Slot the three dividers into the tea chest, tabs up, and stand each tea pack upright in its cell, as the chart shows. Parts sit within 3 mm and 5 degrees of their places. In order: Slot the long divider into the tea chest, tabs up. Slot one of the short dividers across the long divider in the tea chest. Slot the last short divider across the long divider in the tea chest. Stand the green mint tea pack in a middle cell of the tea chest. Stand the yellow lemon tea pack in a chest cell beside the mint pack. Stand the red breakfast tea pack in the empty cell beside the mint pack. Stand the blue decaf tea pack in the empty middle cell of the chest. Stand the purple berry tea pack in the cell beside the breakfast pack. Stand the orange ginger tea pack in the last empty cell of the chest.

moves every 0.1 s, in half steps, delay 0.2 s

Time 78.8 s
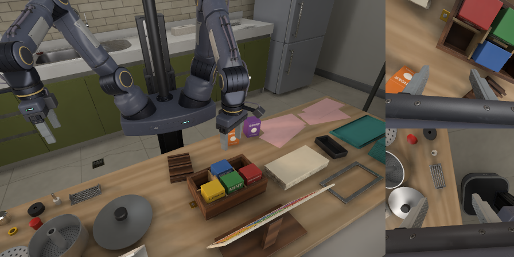C535 R387588378500600500467500595076e381506453 L526618391501600499432500427070e514509451

L541500567500464500500
L542498568503464500500
L541498567502464499500
L541500567500462500500
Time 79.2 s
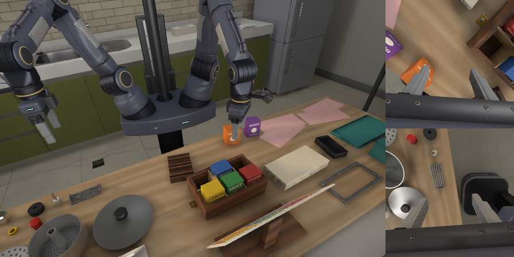C535 R387588378500600500467500595076e381506453 L536618407500600499458499409070e519504462

L540500565500464500500
L541498567500464500500
L541498567500464500500
L540500568500462500500e513494540
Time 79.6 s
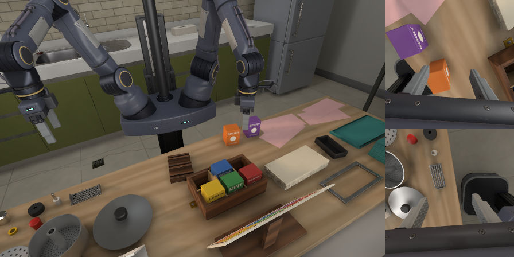C535 R387588378500600500467500595076e381506453 L545618421500600500485500401070e523502472

L539500564500464500500e511496537
L535502556500470500500e514498535
L526502543502478499500e511500524
L511500521502488499500e505500509
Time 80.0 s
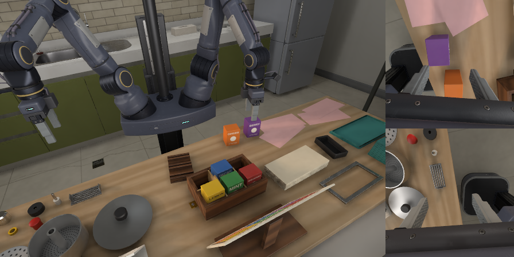C535 R387588378500600500467500595076e381506453 L553618433500600499510499400070e525501479

hold
hold
hold
hold
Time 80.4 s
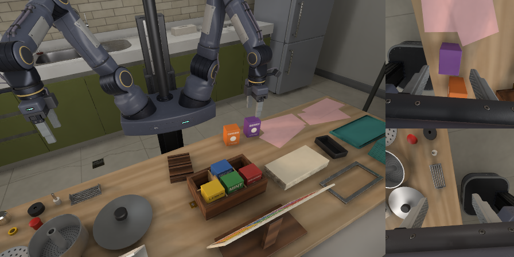C535 R387588378500600500467500595076e381506452 L556618439500600500520500402070e527501482

L501518502
L501536502
L501548502501500502500
L501548502500502503460
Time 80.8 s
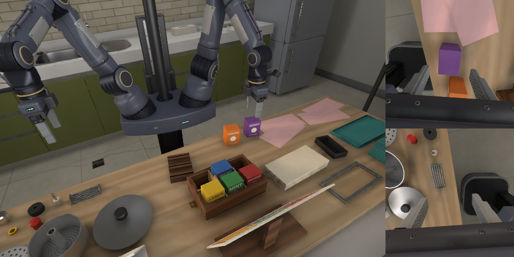C535 R387588378500600500467500595076e381506452 L557620439500600500520500402070e527501480

L500536503498500501460
L500520503499500498460
L500508503
L500502503500500500500
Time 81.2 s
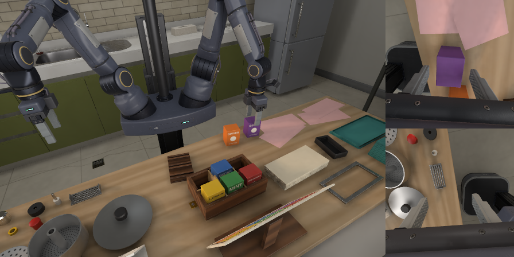C535 R387588378500600500467500595076e381506453 L557630439499600500520500402070e528504468

L498498501500500500460
L500498500500500500460
L501500502500500500490
L500500503500500500490
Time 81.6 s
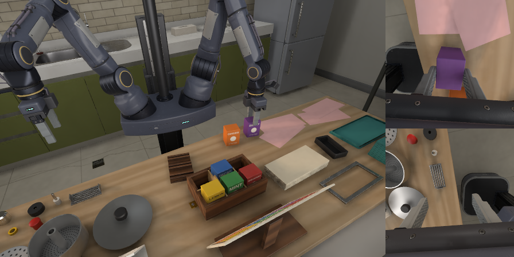C535 R387588378500600500467500595076e381505453 L557631439500600500520500402044e528505467

L500498503500500500490
hold
hold
hold
hold
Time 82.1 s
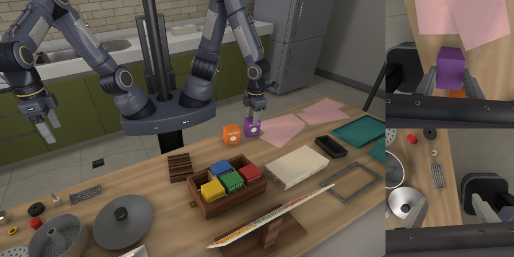C535 R387588378500600500467500595076e381506453 L557631439500600500520500402044e528505467

hold
L498472501
L500442500
L498416497498500501500e512484614
L494404492e551502645
L489408473500496500500e552512607
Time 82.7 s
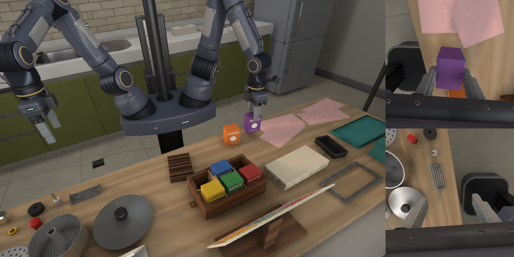C535 R387588378500600500467500595076e381505453 L556620438500600500519500402044e528502481

L482424451502492499500e514506527
L470448428502492499500e459488450
L459470410500492500500e431484407
L458490403500490500500e427492392
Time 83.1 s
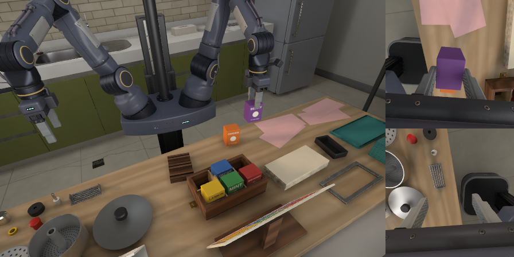C535 R387588378500600500467500595076e381506452 L553604431500600500523500403044e535503494

L458498403500490500500
L458500406498490501500
L458498406497490500500
L458498403497490500500
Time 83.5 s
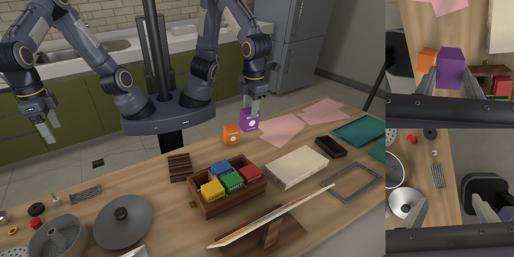C535 R387588378500600500467500595076e381506453 L543602407500600501531501405044e517502468

L458500403498490501500
L461502406498490501500
L463508412497490500500
L476524443497492500500
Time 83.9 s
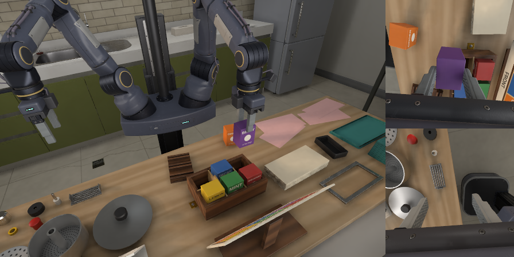C535 R387588378500600500467500595076e381506453 L533603386500600501538501407044e509509451

L488536471
L498526491
hold
L502498503500500500500
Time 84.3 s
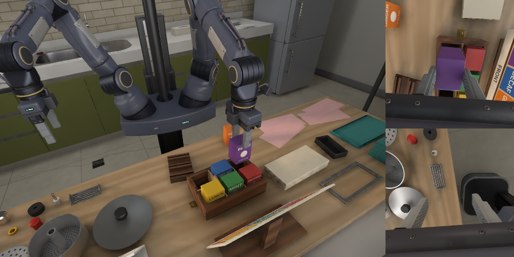C535 R387588378500600500467500595076e381506453 L530608377500600500541500409044e506513443

hold
L501502502
L500520503502500499500
L500538503503498498500
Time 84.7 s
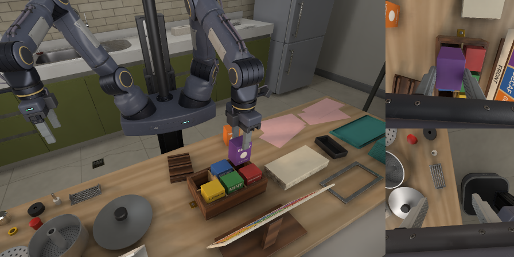C535 R387588378500600500467500595076e381506453 L530609377500600500541500409044e506514442

L500554500
L501562502
L501556504
L500546503
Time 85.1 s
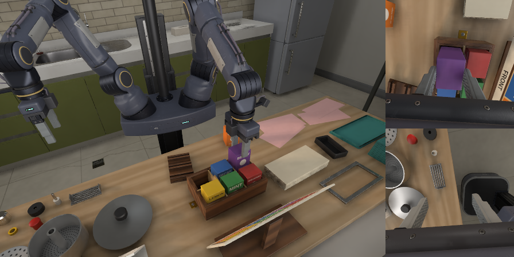C535 R387588378500600500467500595076e381506453 L530620377501600502542501409044e505518437

L500530503
L500518503
L500508503
L501502502
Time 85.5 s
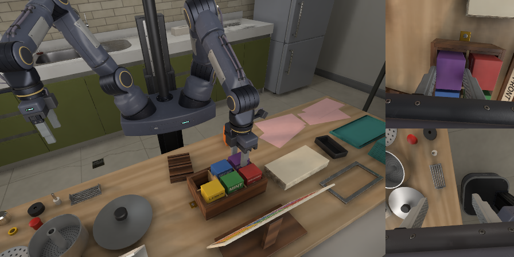C535 R387588378500600500467500595076e381506453 L530628377501600501542501409044e505521434

hold
hold
L500498503500500500510
L500498503500500500504
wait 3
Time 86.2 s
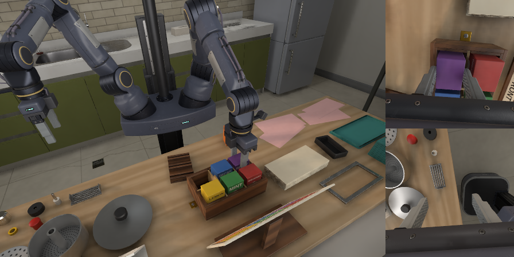C535 R387588378500600500467500595076e381506453 L529628377501600501542501409046e505521433

hold
L501496502
L501476502
L500456507500502500522
L501450534498506501500
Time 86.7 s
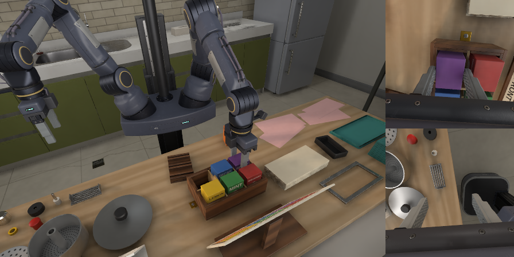C535 R387588378500600500467500595076e381506453 L529628377501600501542501409048e505521433

L504460565498510501500
L505476589500512500500
L505492602500516500500
L506500606500516500500
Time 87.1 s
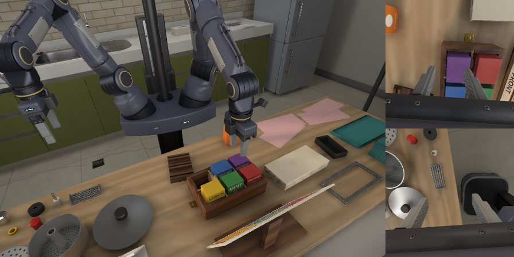C535 R387588378500600500467500595076e381506453 L530619384501600500538500408056e506514443

L504500610500516500500
L505498608500516500500
L505500605501516502500
L504502588501514502500
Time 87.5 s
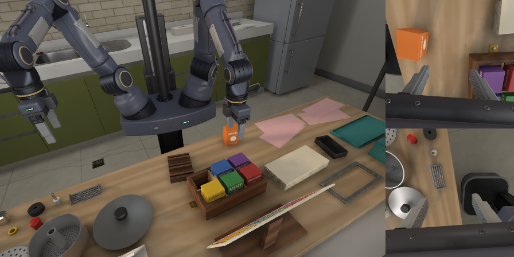C535 R387588378500600500467500595076e381506453 L531618406501600500527500404070e511505460

L504502565500510500500
L501502534
hold
hold
